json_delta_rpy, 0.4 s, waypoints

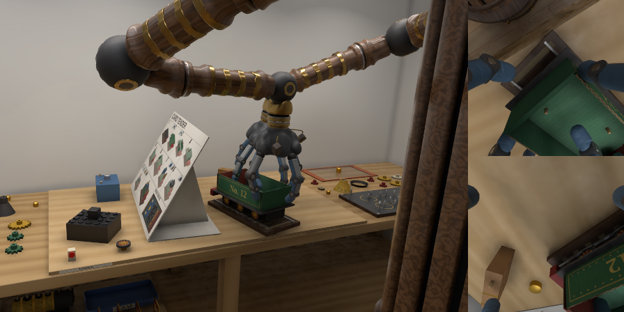R 664 20 98, 14 5 -99, -30 95 1, 195, tips 0 -107 179, 107 0 179, 1 107 179, -107 0 179. L 467 79 114, 0 0 -100, -26 97 0, 108, tips 0 62 178, 60 0 178, 0 -65 179, -60 0 178. Base. Camera -449 611 479, 88 -39 -25, -40 -92 5

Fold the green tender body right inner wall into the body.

{"right": {"position": {"x": 5.6, "y": 0.4, "z": 0.0}, "rotation": {"roll": -0.5, "pitch": -0.7, "yaw": -2.9}, "grip": 0.98, "thumb": {"thumb_x": 0.0, "thumb_y": -0.4, "thumb_z": -0.3}, "index": {"index_x": -0.5, "index_y": -0.2, "index_z": 0.1}, "middle": {"middle_x": -21.6, "middle_y": -3.0, "middle_z": -1.1}, "ring": {"ring_x": 0.3, "ring_y": 0.1, "ring_z": -0.2}}, "left": {"position": {"x": 0.4, "y": 0.5, "z": -0.2}, "thumb": {"thumb_x": 0.0, "thumb_y": 1.0, "thumb_z": 1.0}, "index": {"index_x": 4.0, "index_y": 0.0, "index_z": 1.0}, "middle": {"middle_x": 0.0, "middle_y": 3.0, "middle_z": 0.0}, "ring": {"ring_x": -4.0, "ring_y": 0.0, "ring_z": 1.0}}, "base": {"forward": 0.0, "left": 0.1, "turn_left": 0.0}}
